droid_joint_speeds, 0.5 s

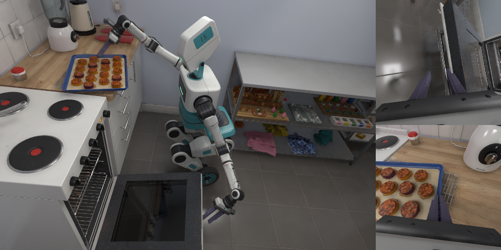R joints 111 34 -62 69 74 -96 35, 641 -246 951, 64 10 -76, 0 -99 -14, 3. L joints -27 9 85 71 69 -76 -19, 70 627 296, 64 10 -76, 76 -20 61, 49. Torso joints 14. Base. Camera 464 1229 1669, -23 -71 -67, -97 21 10

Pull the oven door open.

[0.00, 0.00, 0.00, 0.00, 0.00, 0.00, 0.00, 1.00, 0.16, 0.18, -0.15, -0.69, -0.19, 0.47, -0.38, 0.61, 0.000, 0.000, 0.000, 0.000]
